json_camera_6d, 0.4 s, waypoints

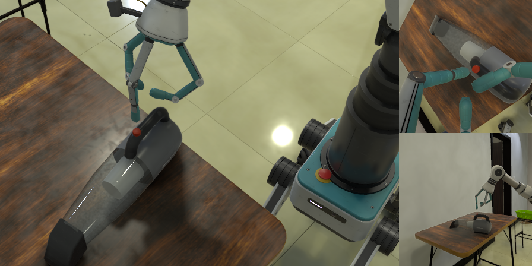R -107 -31 992, -30 87 40, 43 -25 87, 8, tips 0 0 200, 14 8 146, -14 8 146. Camera 1650, 4 -61 -79
{"arm": {"position": [-0.107, -0.031, 0.992], "rotation": [-0.853, -0.431, 0.295, 0.426, -0.248, 0.870], "gripper": 0.008, "thumb": [0.000, 0.000, 0.200], "index": [0.014, 0.008, 0.146], "middle": [-0.014, 0.008, 0.146]}}

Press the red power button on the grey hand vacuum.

{"arm": {"position": [-0.109, -0.030, 0.996], "rotation": [-0.836, -0.441, 0.328, 0.467, -0.256, 0.847], "gripper": 0.009, "thumb": [0.000, 0.000, 0.200], "index": [0.014, 0.008, 0.146], "middle": [-0.014, 0.008, 0.146]}}
